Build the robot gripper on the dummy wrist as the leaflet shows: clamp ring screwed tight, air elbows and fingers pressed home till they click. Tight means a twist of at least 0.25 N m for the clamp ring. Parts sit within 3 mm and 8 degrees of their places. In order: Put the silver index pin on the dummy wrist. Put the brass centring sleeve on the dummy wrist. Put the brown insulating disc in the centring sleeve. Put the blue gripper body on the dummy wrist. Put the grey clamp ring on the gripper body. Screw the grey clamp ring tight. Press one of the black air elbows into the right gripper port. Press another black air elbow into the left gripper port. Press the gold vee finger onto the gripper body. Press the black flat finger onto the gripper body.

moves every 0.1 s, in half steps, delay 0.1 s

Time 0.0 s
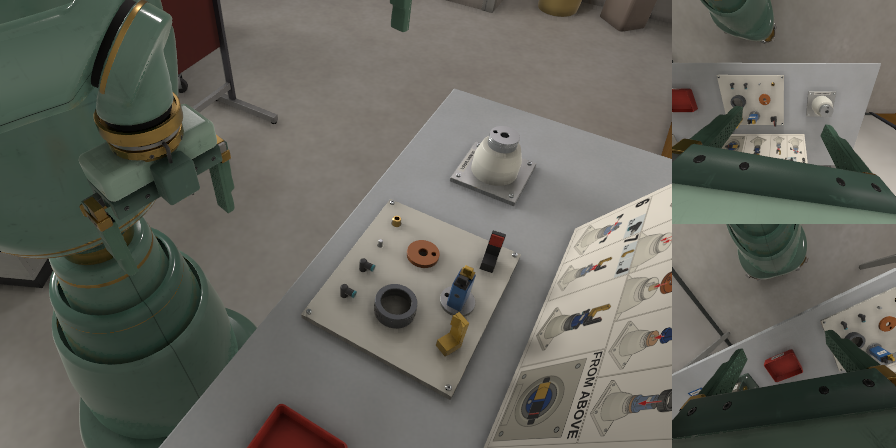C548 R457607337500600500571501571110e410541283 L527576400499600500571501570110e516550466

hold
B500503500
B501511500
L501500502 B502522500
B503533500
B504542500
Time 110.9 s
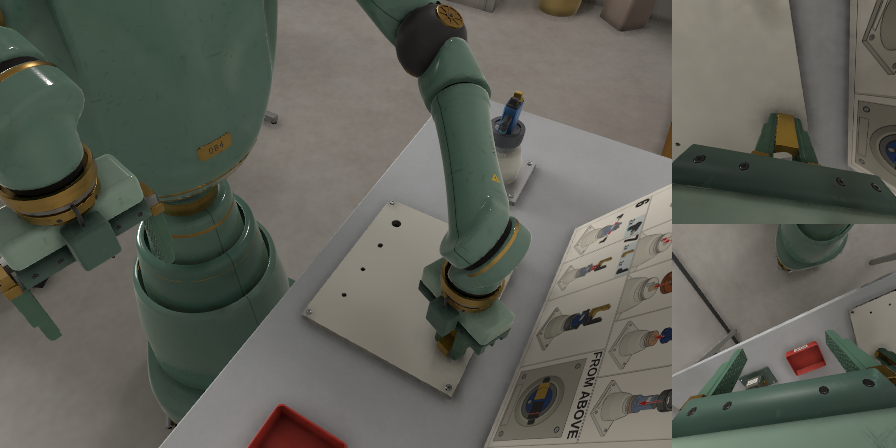C548 R444607319500600500571500571110e376548296 L536660333500600500553500416020e530588404

L514438536500492500500e555470543
L524432562500490500500
L531430582502488500500
L533434591501486502500
L536438594501486502500
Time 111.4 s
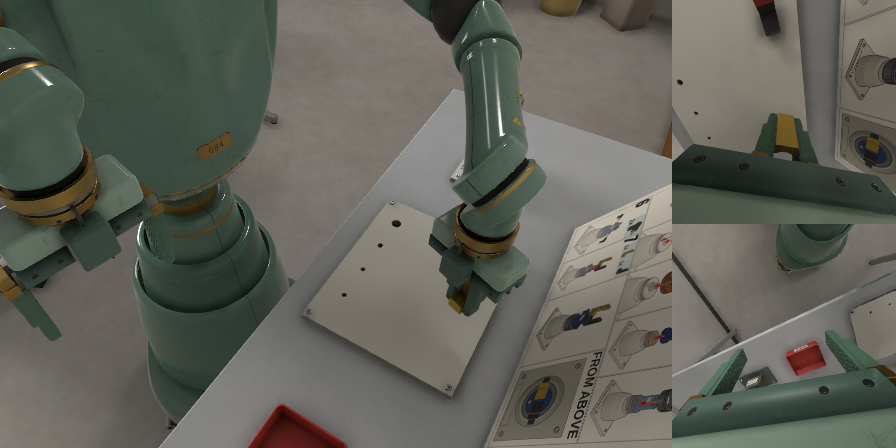C548 R444607319500600500571500571110e376548296 L540645344501600499559499419020e544582417

L536440596501486502500
L537442598502486500500
L537446600502486500500
L537448600502486500500
L536450602504486501500
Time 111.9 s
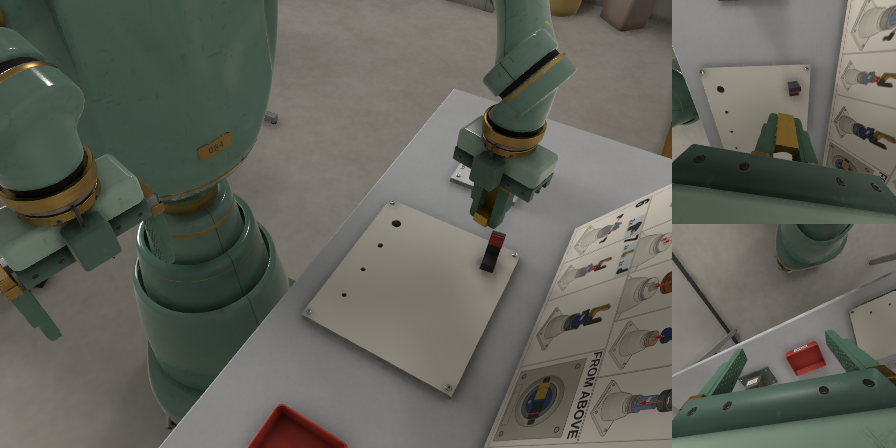C548 R444607319500600500571500571110e376548296 L550631369500600499569499428020e556573442

L538450602502486500500
L538454602502486500500
L538456604502484500500
L538460604502484500500
L539462607502486500500
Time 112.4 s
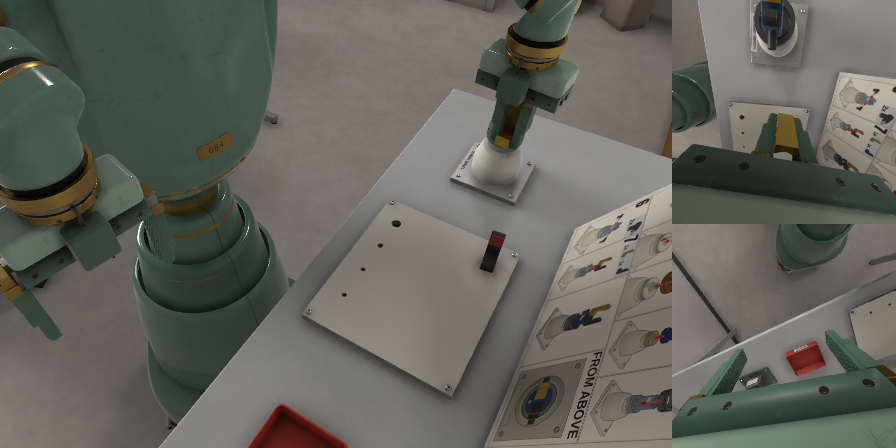C548 R444607319500600500571500571110e376548296 L560619395500600499578500437020e558564468

L540470605502488500500
L533486591502488500500
L526504570502490500500
L514518541
L506524516500498500500
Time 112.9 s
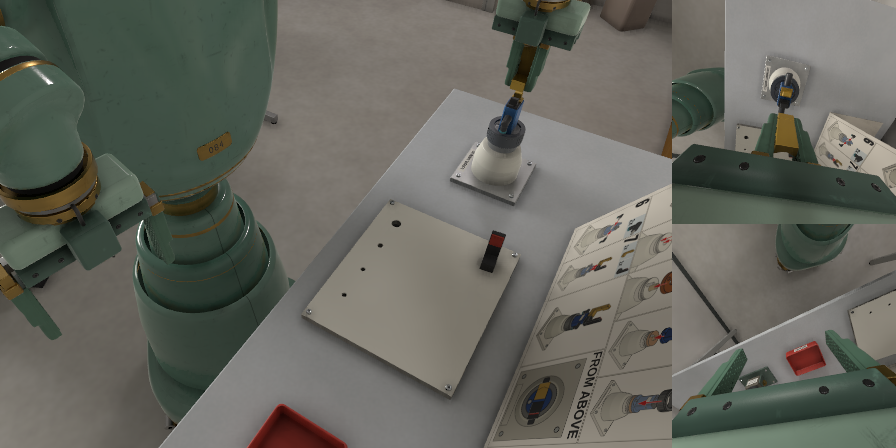C548 R444607319500600500571500571110e376548296 L568614418500600500584500446020e552560489

L501516504
L500506502
hold
hold
hold
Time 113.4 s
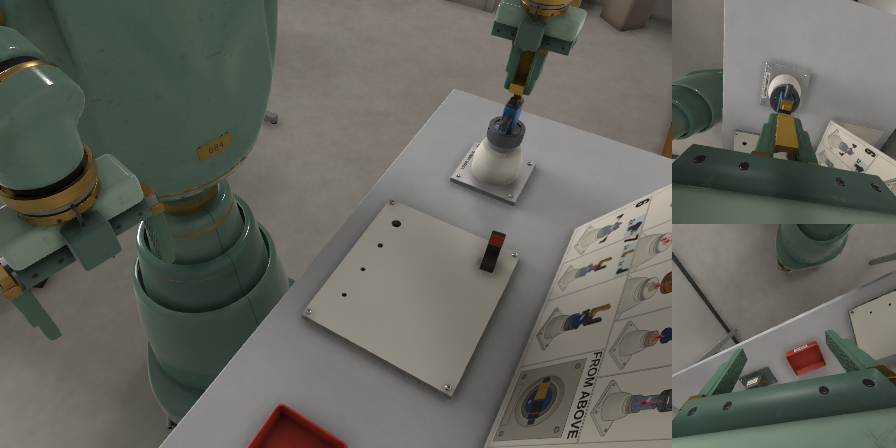C548 R444607319500600500571500571110e376548296 L569617420500600500585500447020e551561491

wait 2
L501500502
L503500505
L504502507
L506502510
L506502510
L506502510
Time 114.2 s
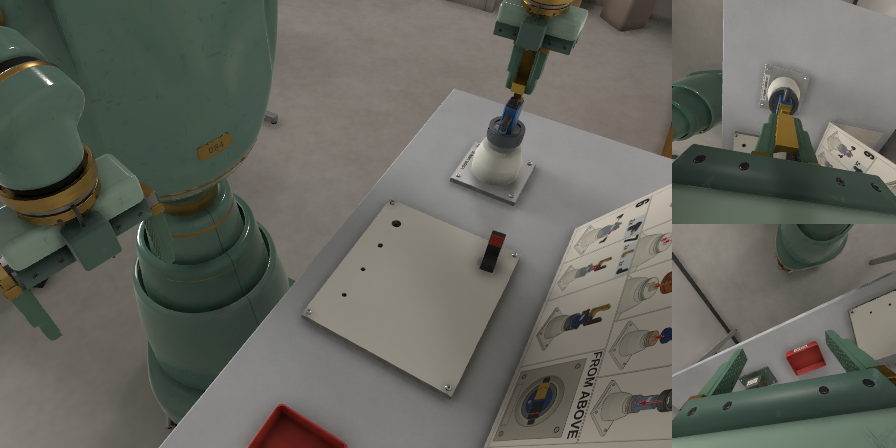C548 R444607319500600500571500571110e376548296 L571618422500600500585500447020e551561492

L506502510
L506502510
L504502509500498498500
L504504509
L502506507
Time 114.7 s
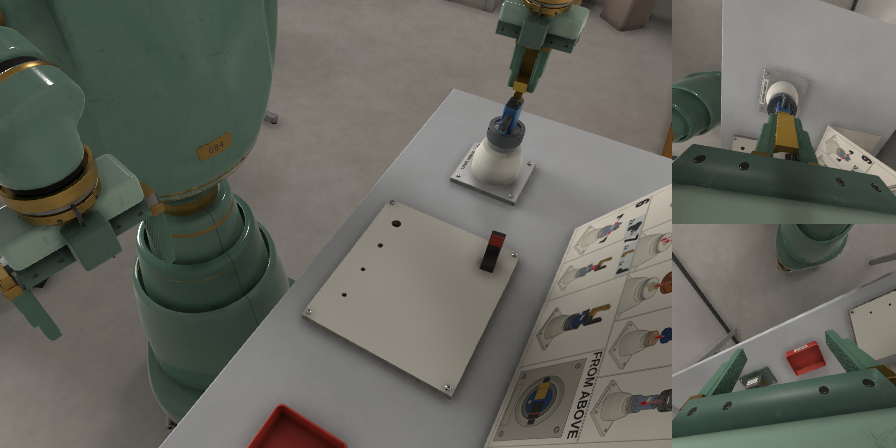C548 R444607319500600500571500571110e376548296 L572619424500600500585500447020e550561493

L501508504
L501510502
L500510500
L500510500
L500510500
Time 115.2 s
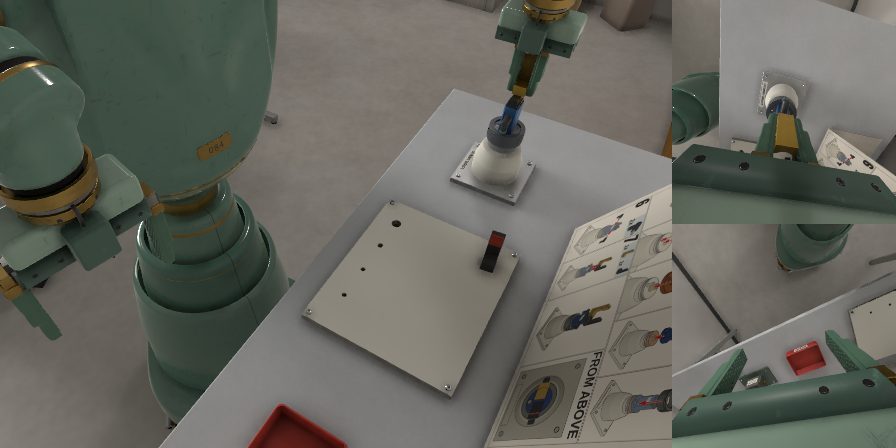C548 R444607319500600500571500571110e376548296 L573621425500600500585500447020e550561494

L500514500
L500518500
L502500500
L500490498
hold
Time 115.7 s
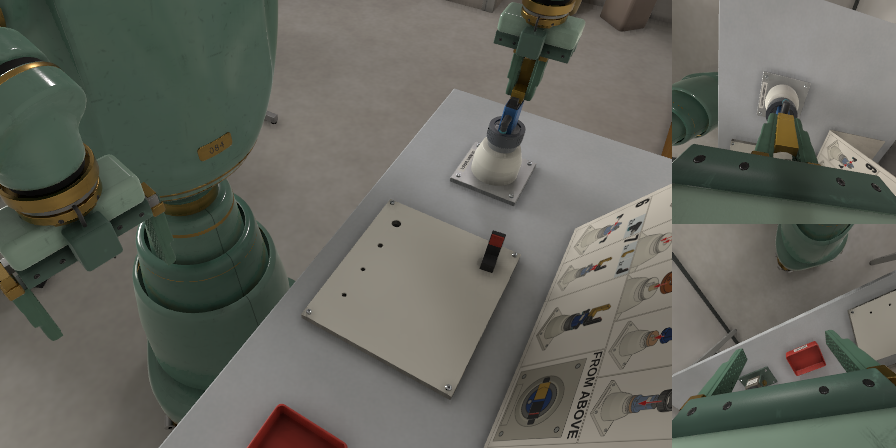C548 R444607319500600500570500571110e376548296 L573622425500600500585500447020e550562494

L500496498
hold
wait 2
L500500500500500500500
L500502500
L500506500
